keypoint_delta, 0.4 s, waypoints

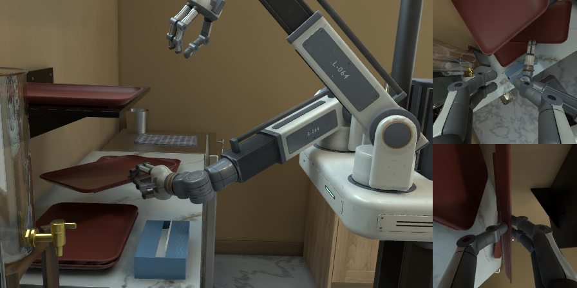R -212 392 1167, -75 16 64, -13 -99 9, 0, tips 0 -4 141, 12 10 146, -12 10 146. L -76 18 1006, -46 89 -4, 55 32 78, 26, tips 0 23 146, 12 -21 146, -12 -20 147. Camera 537, 1 23 97, 100 -4 0

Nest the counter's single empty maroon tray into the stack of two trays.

R528489482448500394447500391t500513494i500477487m500478487 L500500500502501504498499497t500500499i500500500m500500500
